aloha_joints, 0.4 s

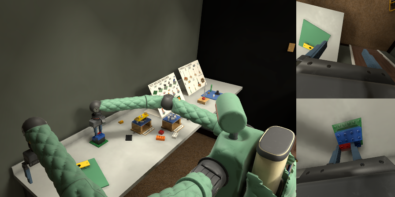R joints 95 6 -93 60 95 -90 51, 936 132 62, 0 0 -100, -7 100 0, 31. L joints 11 113 1 100 115 -98 10, 564 696 316, 0 0 -100, 0 100 0, 110. Torso joints 497. Base. Camera -234 1013 1009, 57 -70 -43, -77 -64 2
[0.193, 1.981, 0.018, 1.742, 2.005, -1.707, 0.167, 1.00, 1.656, 0.098, -1.624, 1.053, 1.665, -1.567, 0.887, 0.28, 0.497, 0.000, 0.000, 0.000]

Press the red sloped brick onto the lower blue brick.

[0.206, 1.979, 0.013, 1.747, 2.004, -1.711, 0.168, 1.00, 1.657, 0.100, -1.622, 1.060, 1.664, -1.569, 0.892, 0.41, 0.497, 0.000, 0.000, 0.000]
